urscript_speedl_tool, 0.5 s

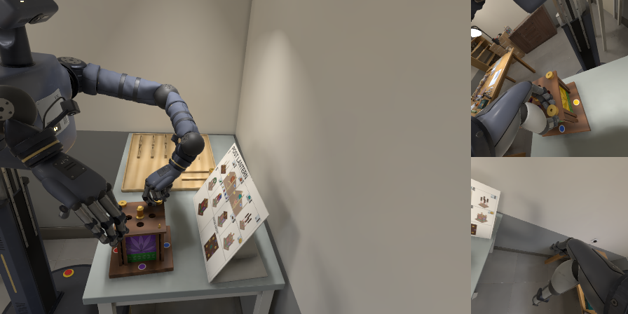R -211 400 416, 0 100 0, 96 0 -27, 96, tips 15 -12 123, 21 106 124, 4 106 125, -13 107 122, -28 104 102. L -179 645 793, 0 100 0, 87 0 50, 21, tips 17 -28 124, 24 -65 125, 6 -65 125, -10 -43 56, -22 -42 51. Base. Camera 817, 6 50 86, 99 -11 0

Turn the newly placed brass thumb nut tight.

speedl(in_tool([0.000, 0.000, 0.000, 0.00, 0.00, 0.00]), a=5) # right
rq_move(0) # right
set_thumb([0.000, 0.000, 0.000]) # right
set_index([0.000, 0.000, 0.000]) # right
set_middle([0.000, 0.000, 0.000]) # right
set_ring([0.000, 0.000, 0.000]) # right
set_little([0.000, 0.000, 0.000]) # right
speedl(in_tool([0.001, 0.000, -0.002, 0.00, 0.00, -1.71]), a=5) # left
rq_move(181) # left
set_thumb([-0.002, 0.005, 0.000]) # left
set_index([0.000, -0.005, 0.000]) # left
set_middle([0.000, -0.005, 0.000]) # left
set_ring([0.000, 0.003, 0.007]) # left
set_little([-0.002, 0.001, 0.006]) # left
set_base([0.000, 0.000, 0.000])
